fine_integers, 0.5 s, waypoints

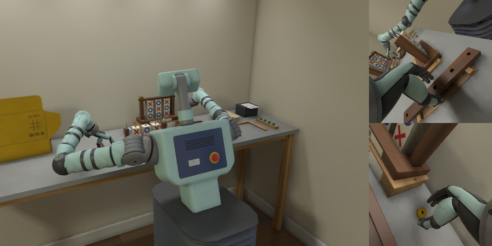R 773 -361 837, 0 1 -100, 95 31 0, 41, tips 13 12 105, 18 66 106, 4 66 105. L 505 260 835, 0 0 -100, -1 100 0, 43, tips 13 -12 105, 18 -67 105, 4 -68 105. Base. Camera -990 629 1526, 82 -46 -34, -48 -88 2
77302,-36112,83747,-18484,-25359,-59,4122,1254,1233,10459,1796,6604,10560,353,6624,10534,50481,26003,83468,117,-31398,-7,4329,1276,-1153,10456,1771,-6734,10531,392,-6751,10526,0,0,0

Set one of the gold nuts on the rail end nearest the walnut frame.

77299,-36109,83762,-18481,-25355,-76,4091,1244,1253,10457,1723,6617,10559,351,6618,10488,50479,25993,82884,110,-31402,-17,932,1277,-2557,10434,1774,-5275,10509,394,-5383,10508,-6,1,1
